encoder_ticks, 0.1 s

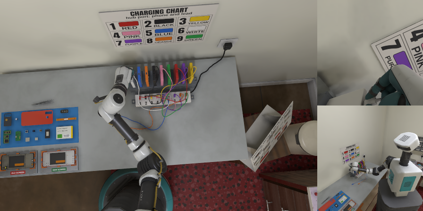R joints 19 29 84 -18 -70 30, 503 -558 1000, -4 -47 -88, 79 -56 26, 0, tips 10 42 122, 15 62 127, 7 45 63, -10 43 56, -22 42 51. Torso joints 430. Base. Camera 165 -430 2091, 13 -11 -99, -70 -71 -1
2265,2383,2999,1839,1252,2386,0,10,42,122,15,62,127,7,45,63,-10,43,56,-22,42,51,430,0,0,2048

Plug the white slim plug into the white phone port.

2256,2380,2996,1834,1261,2395,0,19,69,109,23,25,108,7,45,63,-10,43,55,-21,42,51,430,0,0,2048
